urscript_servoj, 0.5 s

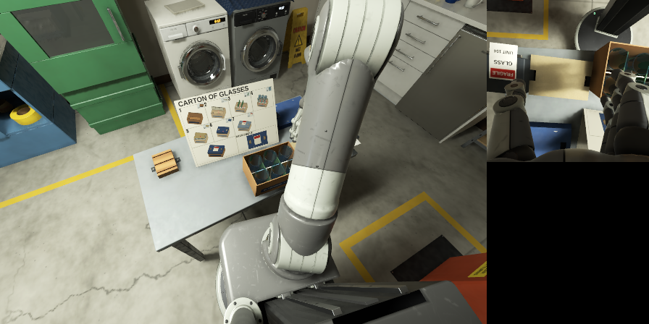R joints 21 28 -8 99 -34 83 -149, 460 -271 168, -34 -7 -94, -21 98 0, 152, tips 0 -93 176, 30 88 179, 0 91 178, -30 82 181. Torso joints 717. Base. Camera 7 140 772, 52 -13 -84, -24 -97 0
servoj([0.3592, 0.4801, -0.1403, 1.7265, -0.5874, 1.4403, -2.6082])
rq_move(0)
set_thumb([0.000, -0.093, 0.176])
set_index([0.030, 0.088, 0.179])
set_middle([0.000, 0.091, 0.178])
set_ring([-0.030, 0.082, 0.181])
set_torso([0.717])
set_base([0.000, 0.000, 0.0000])

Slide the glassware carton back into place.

servoj([0.3852, 0.4882, -0.1508, 1.7619, -0.5654, 1.3866, -2.5852])
set_index([0.030, 0.090, 0.178])
set_ring([-0.030, 0.091, 0.178])
set_base([0.000, 0.000, -0.0001])
